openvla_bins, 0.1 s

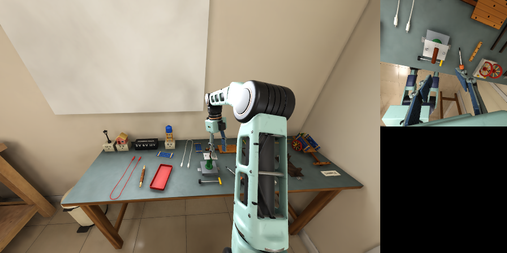R 158 133 695, 16 95 28, 83 -28 49, 70. Base. Camera 666, 0 -86 -51

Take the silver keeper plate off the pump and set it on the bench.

120 122 131 134 92 116 130 128 128 128
